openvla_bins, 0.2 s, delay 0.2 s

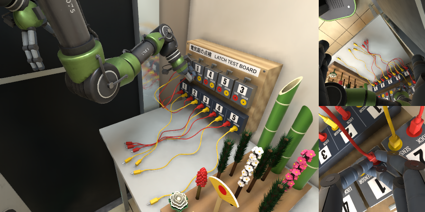R 148 -142 823, 57 26 78, -21 -87 45, 0, tips 0 -7 142, 12 12 146, -12 -6 141. L -342 -168 580, 21 76 62, 21 -66 73, 126, tips 0 75 145, 12 -74 147, -12 -74 147. Base. Camera 1370, 0 -83 -56

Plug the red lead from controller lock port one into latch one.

128 128 128 128 128 128 3 128 125 128 128 131 128 128 131 128 128 128 128 128 128 128 255 128 128 128 128 128 128 128 128 128 128 128 128
